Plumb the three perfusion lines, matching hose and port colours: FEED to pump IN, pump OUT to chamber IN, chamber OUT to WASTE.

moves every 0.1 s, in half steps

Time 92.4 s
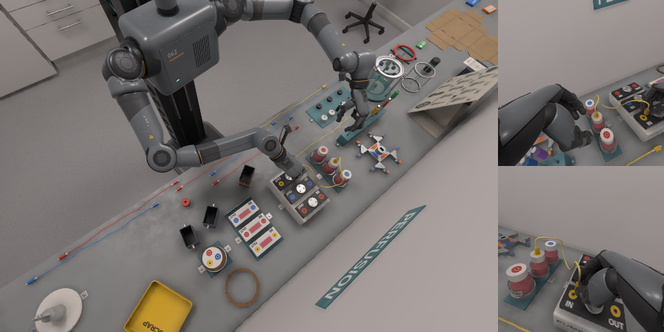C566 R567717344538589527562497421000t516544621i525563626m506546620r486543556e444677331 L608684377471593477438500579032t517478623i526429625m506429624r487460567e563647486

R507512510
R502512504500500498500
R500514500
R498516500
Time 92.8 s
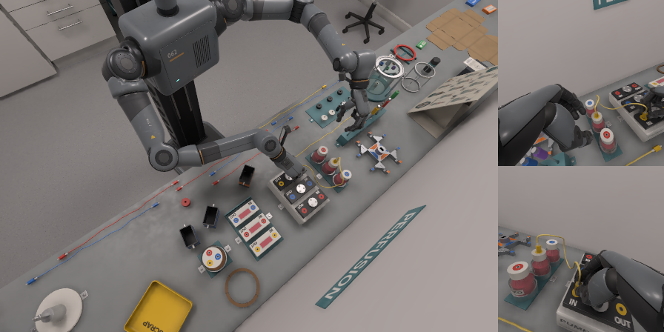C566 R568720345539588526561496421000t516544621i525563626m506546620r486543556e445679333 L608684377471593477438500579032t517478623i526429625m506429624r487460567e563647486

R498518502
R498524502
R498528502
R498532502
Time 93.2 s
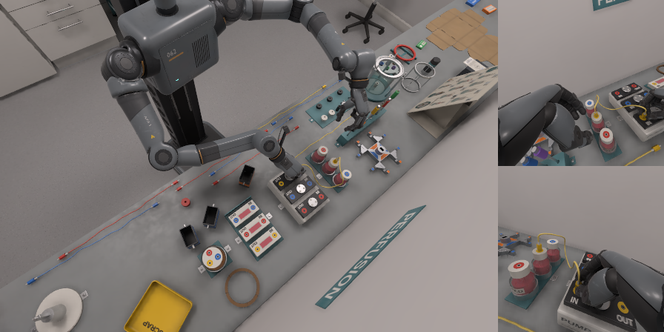C566 R568721346540588526561495421000t516544621i525563626m506546620r486543556e444681334 L607684377471593477438500579032t517478623i526429625m506429624r487460567e563647486

R498534500
R498532498
hold
R498530496
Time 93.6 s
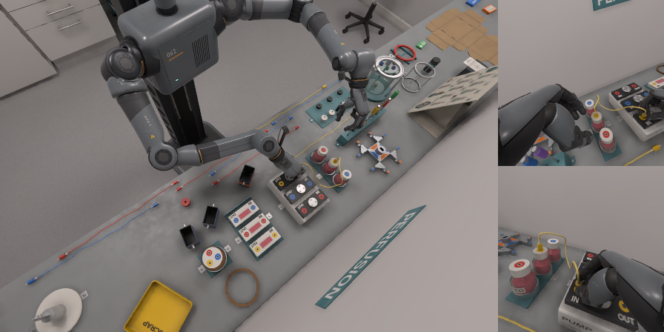C566 R568722346541588526562495421000t516544621i525563626m506546620r486543556e444681334 L607684377471593477438500579032t517478623i526429625m506429624r487460567e563647486

hold
R498528496
R498520496
R498512496
R496512492
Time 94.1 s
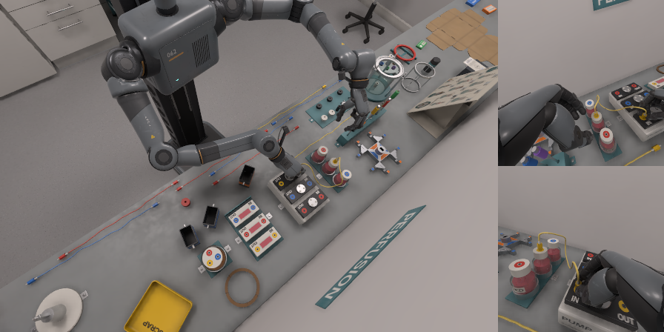C566 R568722346540588526562495421000t516544621i525563626m506546620r486543556e444681334 L607684377471593477438500579032t517478623i526429625m506429624r487460567e563647486

R497514490
R495520490e500496498 L500500498
R496528492
R498536494
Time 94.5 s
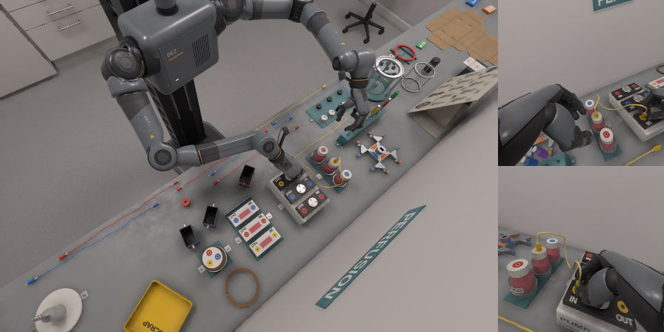C566 R568722345541588526562495421000t516544621i525563626m506546620r486543556e444680334 L607684377471593477438500579032t517478623i526429625m506429624r487460567e563647486

R496540494
R498538494
hold
R498534496
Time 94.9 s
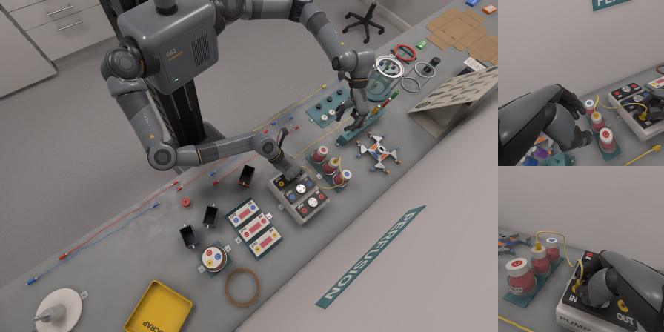C566 R568723345541587526561495421000t516544621i525563626m506546620r486543556e444681334 L607684377471593477439500579032t517478623i526429625m506429624r487460567e563647486

L506504496
hold
R498524496
R500516496
R502514498
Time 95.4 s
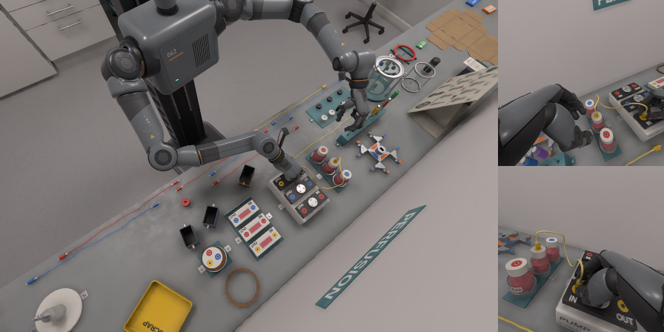C566 R568723345540588526561495421000t516544621i525563626m506546620r486543556e444681334 L607684377471593477439500579032t517478623i526429625m506429624r487460567e563647486

R502514500
R502522502
R502532502
R502538500
